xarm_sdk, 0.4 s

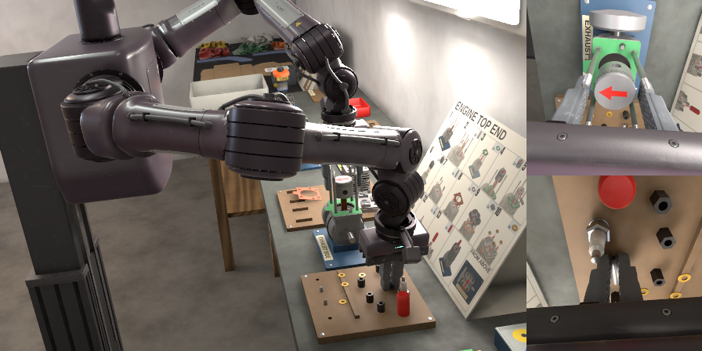R 518 -189 18, -2 22 -97, -99 -11 0, 8. L 477 3 144, 0 0 -100, 100 1 0, 51. Base. Camera 278 -1108 630, 3 93 -38, 99 -8 -11
right.set_servo_cartesian([517.9, -189.3, 18.0, 180.0, 13.0, -83.6])
right.set_gripper_position(65)
left.set_servo_cartesian([476.6, 3.1, 144.1, -179.9, -0.1, 90.4])
left.set_gripper_position(394)
base.move(0.0, 0.0, 0.0)

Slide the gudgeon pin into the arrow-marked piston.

right.set_servo_cartesian([514.4, -181.5, 46.9, 180.1, 12.9, -84.4])
right.set_gripper_position(0)
left.set_servo_cartesian([477.4, 4.7, 179.3, -179.9, -0.1, 90.4])
